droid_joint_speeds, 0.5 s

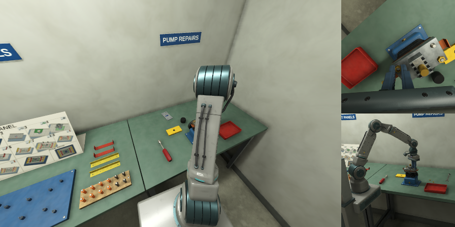R joints 24 27 -19 101 10 53 -22, 449 -322 176, -1 -1 -100, 43 90 -1, 12. Torso joints 557. Base. Head -20 41. Camera 3 121 727, 71 -26 -66, -35 -94 0

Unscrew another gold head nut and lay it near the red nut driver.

[0.30, -0.03, 0.40, 0.00, -0.23, -0.02, -1.58, 1.00, 0.000, 0.000, 0.000, 0.000, 0.00, 0.00]
